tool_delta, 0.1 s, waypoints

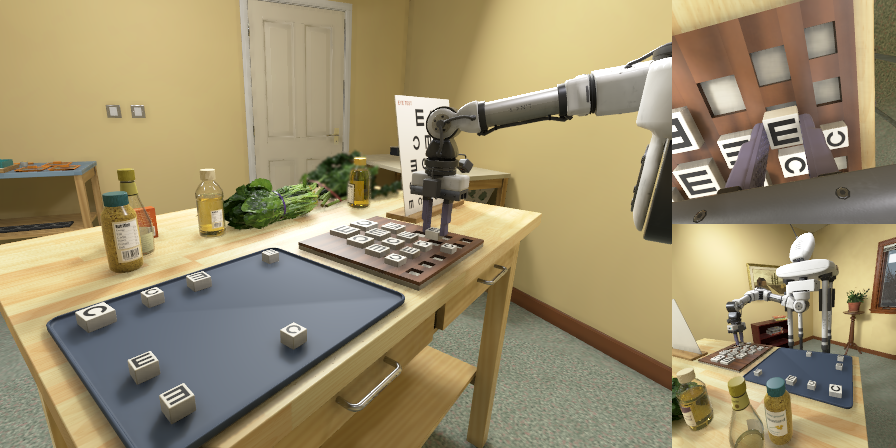R 222 237 767, 0 100 0, 75 0 -66, 30. Base. Camera 288, 0 29 96, 100 -1 0

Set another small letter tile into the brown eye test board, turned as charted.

R499500507500500500470 B500500500
